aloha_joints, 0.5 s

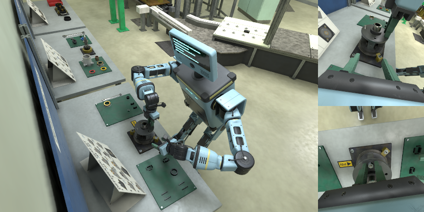R joints 118 13 -85 97 -86 95 -102, 452 4 131, 0 1 -100, -11 99 1, 21. L joints 99 64 -80 112 -53 44 -55, 482 155 122, 12 -85 -51, -99 -14 0, 64. Torso joints 420. Base. Camera 900 770 1134, -40 -60 -69, -86 51 5
[1.731, 1.114, -1.400, 1.950, -0.932, 0.762, -0.960, 0.58, 2.067, 0.227, -1.477, 1.689, -1.507, 1.664, -1.786, 0.19, 0.420, 0.000, 0.000, 0.000]

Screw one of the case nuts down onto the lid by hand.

[1.734, 1.115, -1.399, 1.951, -0.933, 0.762, -0.957, 0.58, 2.068, 0.222, -1.472, 1.690, -1.511, 1.671, -2.561, 0.19, 0.419, 0.000, 0.000, 0.000]
